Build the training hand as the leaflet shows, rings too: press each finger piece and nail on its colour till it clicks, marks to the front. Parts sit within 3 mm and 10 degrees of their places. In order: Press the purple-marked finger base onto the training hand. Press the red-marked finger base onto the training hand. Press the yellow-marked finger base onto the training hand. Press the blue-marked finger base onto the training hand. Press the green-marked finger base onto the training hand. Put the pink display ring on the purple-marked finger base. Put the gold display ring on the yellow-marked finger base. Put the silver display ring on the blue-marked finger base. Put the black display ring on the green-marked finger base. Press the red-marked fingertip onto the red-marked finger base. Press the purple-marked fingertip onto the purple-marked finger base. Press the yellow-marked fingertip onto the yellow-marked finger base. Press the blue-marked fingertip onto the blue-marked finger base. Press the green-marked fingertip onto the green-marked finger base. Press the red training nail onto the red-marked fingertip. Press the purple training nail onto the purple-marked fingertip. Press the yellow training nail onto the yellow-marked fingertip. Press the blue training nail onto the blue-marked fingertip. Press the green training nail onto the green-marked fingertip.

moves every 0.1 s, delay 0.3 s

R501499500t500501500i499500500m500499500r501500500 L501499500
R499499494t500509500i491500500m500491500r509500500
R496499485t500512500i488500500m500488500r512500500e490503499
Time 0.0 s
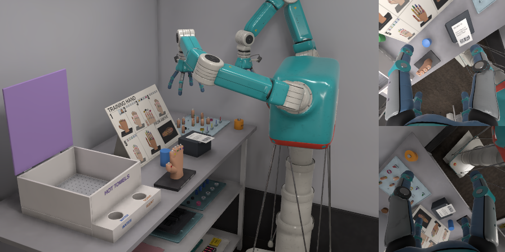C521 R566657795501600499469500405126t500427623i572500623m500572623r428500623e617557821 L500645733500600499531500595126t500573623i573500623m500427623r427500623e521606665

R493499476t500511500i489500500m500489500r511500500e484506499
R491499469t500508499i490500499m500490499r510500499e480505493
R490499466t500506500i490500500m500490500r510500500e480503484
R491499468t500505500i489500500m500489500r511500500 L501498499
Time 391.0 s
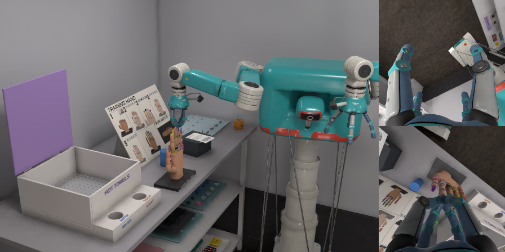C521 R492671698497600502438500421001t500494622i506500623m500508622r497500621e558632668 L634645610501600501404500528126t500573623i573500623m500427623r427500623e702606633

Rt500513491i478500485m500479485r518500486
Rt500502498i494500497m500494497r504500497
Rt500497500i502500500m500502500r497500500
R501499501t500495500i503500500m500504500r496500500
Rt500495500i504500500m500505500r495500500
Rt500494500i506500500m500505500r493500501
Ri506500500r492500501
Rr494500501
R500497501r496500501
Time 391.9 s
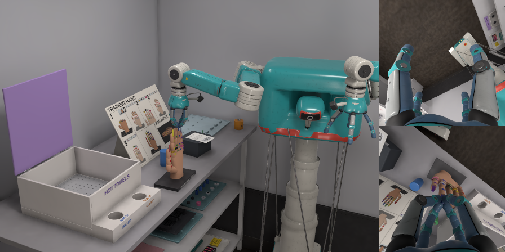C521 R492671698497600502438500421009t500489622i509500623m500511623r493500621e559632668 L634645610501600501404500528126t500573623i573500623m500427623r427500623e702607633

R500489501e501486500
R499480502t500500501e501474501
R500471503500501501500e501474502
R501464504e500475503
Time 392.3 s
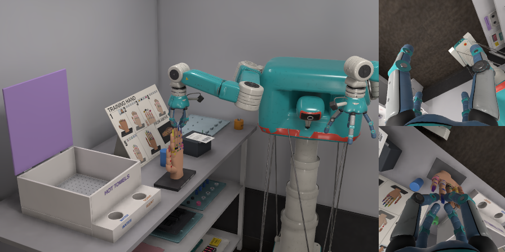C521 R492671698497600502438500421017t500485622i515500623m500515623r486500622e559632668 L634645610501600501404500528126t500573623i573500623m500427623r427500623e702607633

R503458509500502500500t500501500e500465506
R504453516499504500500e500456509
R507456527499504500500e498462510
R509463537500504500500e494469511
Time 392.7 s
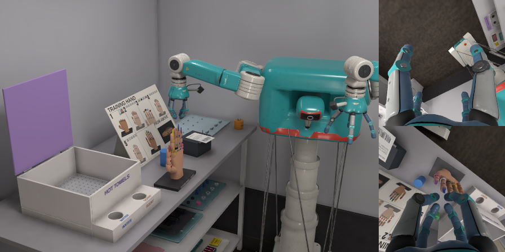C521 R492660699496600502438500422017t500485623i515500623m500515623r485500623e559621668 L634645610501600501404500528126t500573623i573500623m500427623r427500623e702607633

R511474545500505500500e490475511
R513484549500505500500e487478511
R514493552500505500500e484480511
R514498553500506499500e481481512
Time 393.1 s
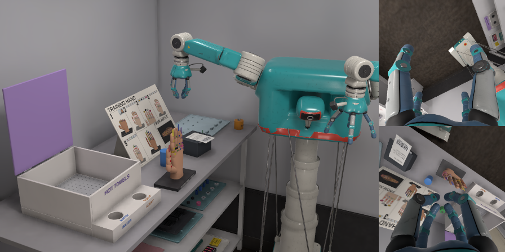C521 R495642710497600501433499426016t500485623i515500623m500515623r485500623e558604673 L634645610501600501404500528126t500573623i573500623m500427623r427500623e702607633

R514501553500506499500e478480516
R514502553500506500500e473482518
R514501553501506500500e468485521
R513502553501506500500
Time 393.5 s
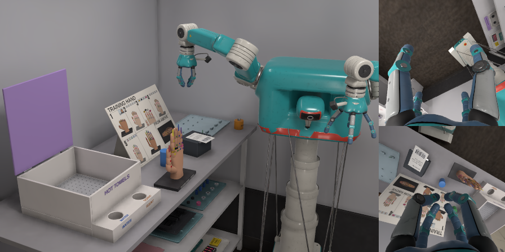C521 R501638732497600501427498432016t500485623i515500623m500515623r485500623e550594678 L634645610501600501404500528126t500573623i573500623m500427623r427500623e702606633

R513505552500506500500
R514507552500506500500
R514511551500506499500e469481541
R513516550500506499500e470484545
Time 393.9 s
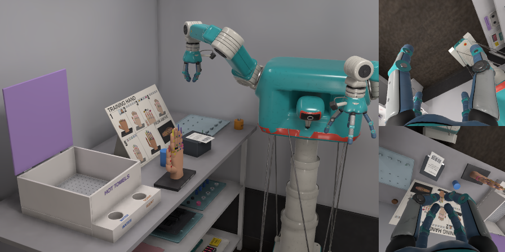C521 R507639755497600501421499438016t500485623i515500623m500515623r485500623e537586688 L634645610501600501404500528126t500573623i573500623m500427623r427500623e702607633

R512521548500506500500e470489548
R511526545501506500500e472494549
R510532541501506500500
R510537537500506500500
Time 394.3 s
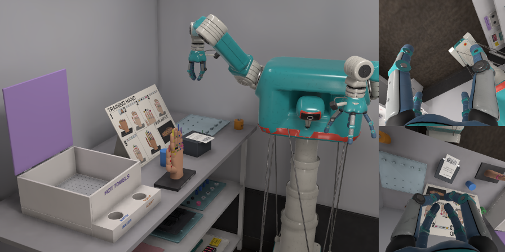C521 R513645777498600500416499446016t500485623i515500623m500515623r485500623e523577706 L634645610501600501404500528126t500573623i573500623m500427623r427500623e702607633

R508541532500506500500
R507544528500506500500
R506547523501506500500
R504549518501505500500
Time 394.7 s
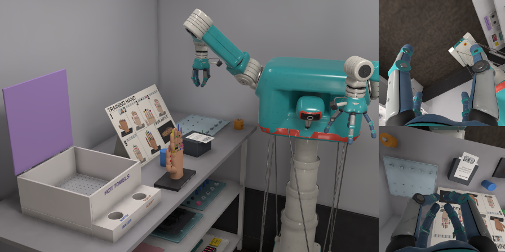C521 R517659795499600500411499454016t500485623i515500623m500515623r485500623e511576729 L634645610501600501404500528126t500573623i573500623m500427623r427500623e702607633

R503550514500505500500
R503551510500505500500
R502549507500504500500
R501545505500503500500
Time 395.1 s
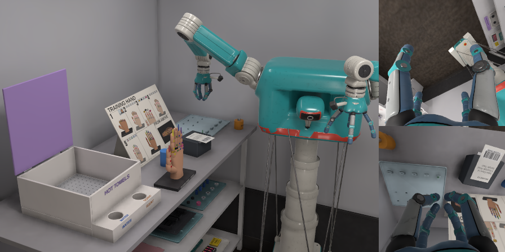C521 R520680805499600500408499461016t500485623i515500623m500515623r485500623e502584749 L634645610501600501404500528126t500573623i573500623m500427623r427500623e702607633

R501539503500503500500
R500531502
R500521501
R500513501
